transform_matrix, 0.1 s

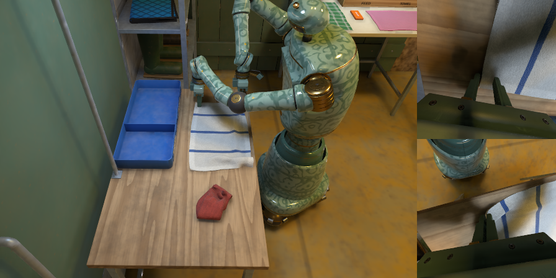R 363 -16 852, -1 24 -97, 1 97 24, 3. L 569 -45 814, 0 7 -100, 6 100 7, 29. Base. Camera 525 1145 1796, 0 -69 -72, -100 0 1
right matrix: -1.000 0.005 -0.011 0.363 0.002 0.971 0.241 -0.016 0.012 0.240 -0.971 0.852; gripper: 0.003
left matrix: -0.998 0.060 0.005 0.569 0.060 0.996 0.072 -0.045 0.000 0.073 -0.997 0.814; gripper: 0.029
base: 0.000 0.000 0.000

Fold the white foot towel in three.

right matrix: -1.000 0.005 -0.011 0.363 0.002 0.971 0.238 -0.016 0.012 0.238 -0.971 0.852; gripper: 0.001
left matrix: -0.998 0.059 0.004 0.568 0.059 0.996 0.059 -0.041 0.000 0.059 -0.998 0.810; gripper: 0.025
